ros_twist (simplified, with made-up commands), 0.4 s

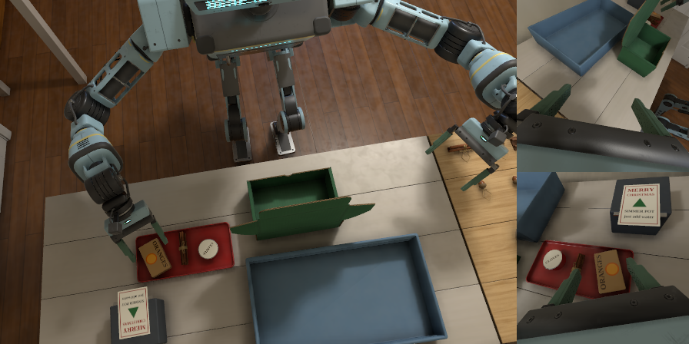R 648 -393 77, 64 25 -73, 36 -93 0, 82. L 604 394 185, 31 -65 -69, -90 -44 0, 110. Base. Camera 888 -96 1104, -36 2 -93, 17 99 -4

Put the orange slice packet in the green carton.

right_twist: {linear: {x: 0.031, y: 0.012, z: -0.091}, angular: {x: 0.00, y: 0.00, z: -0.02}}
right_gripper: {position: 0.082}
left_twist: {linear: {x: 0.000, y: 0.000, z: 0.000}, angular: {x: 0.00, y: 0.00, z: 0.00}}
left_gripper: {position: 0.110}
cmd_vel: {linear: {x: 0.000, y: 0.000}, angular: {z: 0.000}}
